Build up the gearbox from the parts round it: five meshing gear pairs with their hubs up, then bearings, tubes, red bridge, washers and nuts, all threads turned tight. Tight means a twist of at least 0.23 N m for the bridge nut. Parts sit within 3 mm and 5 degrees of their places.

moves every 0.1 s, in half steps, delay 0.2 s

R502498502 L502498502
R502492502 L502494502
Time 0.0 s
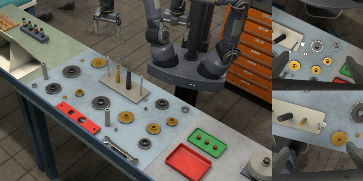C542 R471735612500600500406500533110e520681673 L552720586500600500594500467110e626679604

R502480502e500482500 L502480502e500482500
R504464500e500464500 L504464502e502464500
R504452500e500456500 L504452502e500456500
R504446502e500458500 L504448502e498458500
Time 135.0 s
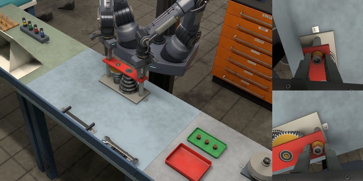C542 R471773614500600500435500576026e466664673 L516773575500600500424500435026e576669597

R502500502500390500500 L500498502500390500500
R500500502500390500500 L500498502500390500500
R500498502500390500500 L502498502500390500500
R502498502500390500500 L502498502500390500500e479492523
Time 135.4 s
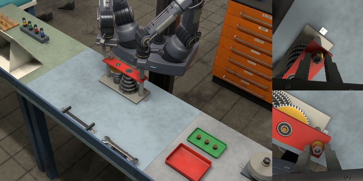C542 R471773614500600500400500502026e463664673 L516773575500600500498500400026e573667601

R502498502500392500500 L502498502500392500500
R502498502500390500500 L500498502500390500500
R502498500500388500500 L502500502500388500500
R500498500500388500500 L502498502500388500500
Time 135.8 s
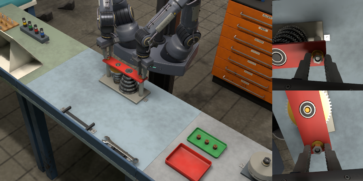C542 R471773614500600500431500428026e462665674 L516773575500600500572500431026e569665606

R500500502500390500500 L502498502500390500500
R502500502500388500500 L500498502500390500500
R502498502500406500500 L500498502500406500500
R500498502500448500500 L502498500500448500500
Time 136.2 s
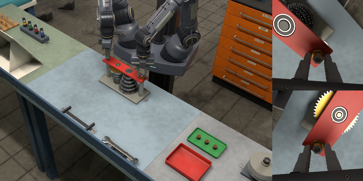C542 R471773614500600500507500400026e460665674 L516773575500600500600500508026e565664611

hold
hold
R502498500500500500474 L502500502500502500474
hold
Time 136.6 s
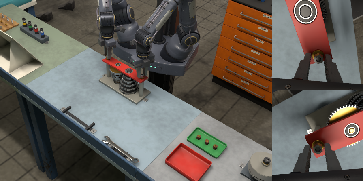C542 R470773614500600500550500413026e459665674 L516773575500600500587500550026e563664613

R502500502
hold
hold
hold
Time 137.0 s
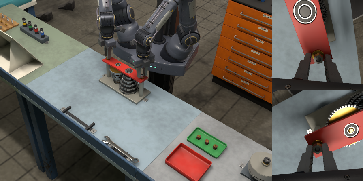C542 R471773613500600500550500413016e459665674 L516773575500600501587500549019e563664613

R502500502500518500500 L500498500498516500500
R502500502500560500500 L500498500498560500500
R502500502500596500500 L500498500500596502500
R502500502500608500500 L500498500500610502500
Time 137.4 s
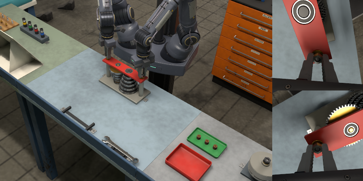C542 R470773614500600500545500411016e459665674 L517773575501600500589499545016e563664613

R502500502500608500500 L500498500500608500500
R502500500500610502500 L500498500500610500500
R502500500500608502500 L500498500500610502500
R502500500498608500500 L500498500500610502500
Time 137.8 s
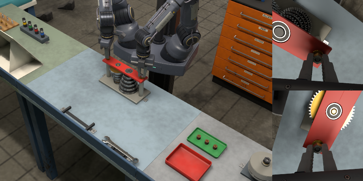C542 R470773614501600500470500405016e460665674 L517773575501600500595499470016e567665608

R502500500498610500500 L500498500500608500500
R502500498500610502500 L500498500500608500500
R502500498500608502500 L500498500500608502500
R500500498498608500500 L500498500500608502500e511506487
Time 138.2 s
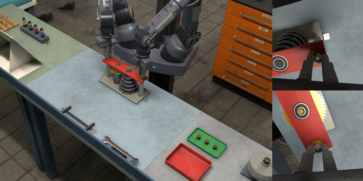C542 R471773614500600500409500458016e462664674 L517773575501600500542500409016e571666603

R500500498498608500500e516496499 L500498500500608500500
R500500498498612502500 L500498500500612500500
R498500498498610502500 L500498500500610500500
R498500498498608502500 L500498500500608500500
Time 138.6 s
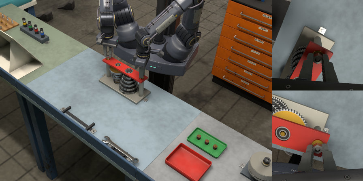C542 R471773614501600501407500538016e464664673 L517773575500600500462500408016e574667600

R498500498500608502500 L500498500500608500500
R498500500500608502500 L500498500500608500500
R498500500498608502500 L500498500500608500500
R498500500500610502500 L500498500500608500500
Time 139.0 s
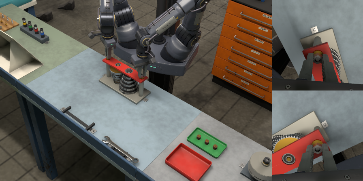C542 R471773614501600500466500594016e467663673 L517773575500600500406500467016e577669596

R498500500500590502510 L500498500500590500510
R498500502500548502500 L500498500500550500500
R498500502500514502500
hold
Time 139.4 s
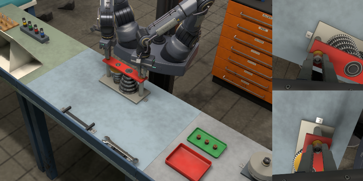C542 R471773613501600500542500591016e469663672 L517773575500600500409500542016e580671592

hold
hold
R500498502500482500500 L500498502500482500500
R500498502500440500500 L500500502500440500500
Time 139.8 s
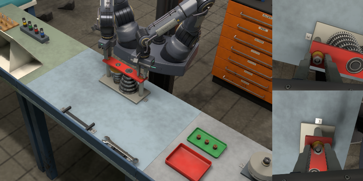C542 R471773613500600500548500588026e469663672 L516773575500600500412500548026e580672592

R500498502500404500500 L500500502500404500500
R502500502500392500500 L502498502500392500500
R502500502500390500500 L502498502500390500500
R500498502500390498500 L502500502500390500500
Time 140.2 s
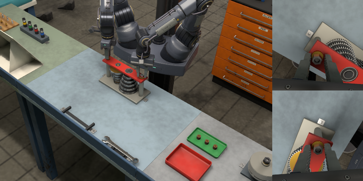C542 R471773614500600500509500600026e468663673 L516773575500600500400500509026e578671593

R500498502500388498500 L500500502498388500500
R500498502500388500500 L500498502500388500500
R502500502500388500500 L502498502500390500500
R502500502500390500500 L502498502500390500500e481490523
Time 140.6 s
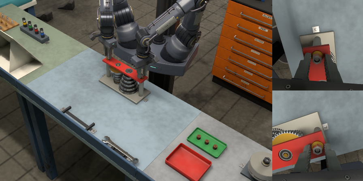C542 R471773614500600500432500574026e465664673 L516773575500600500426500432026e576669597

R502498502500392500500 L500498502500392500500
R500498502500390500500 L500500502500390500500
R500500500500392500500 L502500502500390500500
R502500500500392500500 L502498502500392500500
